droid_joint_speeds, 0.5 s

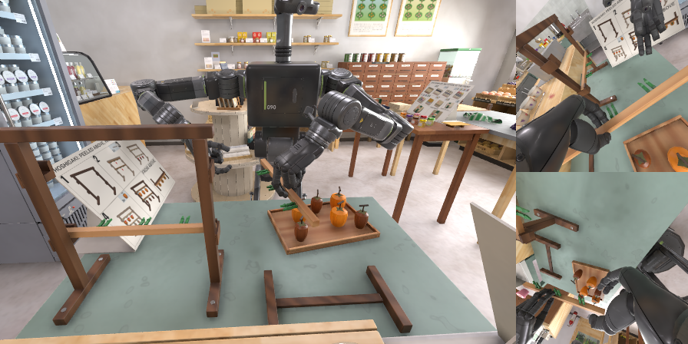R joints 74 77 -82 119 -58 45 -55, 406 -170 222, 21 98 -3, -2 -3 -100, 46, tips 15 16 125, 24 77 126, 6 77 126, -10 40 66, -22 40 59. L joints 72 21 -57 82 77 -76 -16, 536 15 194, -5 1 -100, -38 93 2, 10, tips 15 -34 125, 24 -60 125, 6 -59 125, -10 -43 56, -22 -42 51. Torso joints 265. Base. Camera 1063 -20 491, -90 -7 -43, -8 100 -1

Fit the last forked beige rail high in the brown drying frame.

[-0.04, -0.04, 0.02, -0.02, 0.09, 0.05, -0.16, 0.52, 0.000, 0.000, 0.000, 0.000, 0.000, 0.000, 0.000, 0.000, 0.000, 0.000, 0.000, 0.000, 0.000, 0.000, 0.000, 0.06, -0.22, 0.00, -0.09, 0.30, -0.22, -0.50, 1.00, 0.000, 0.000, 0.000, 0.000, 0.000, 0.000, 0.000, 0.000, 0.000, 0.000, 0.000, 0.000, 0.000, 0.000, 0.000, 0.000, 0.000, 0.000, 0.000]
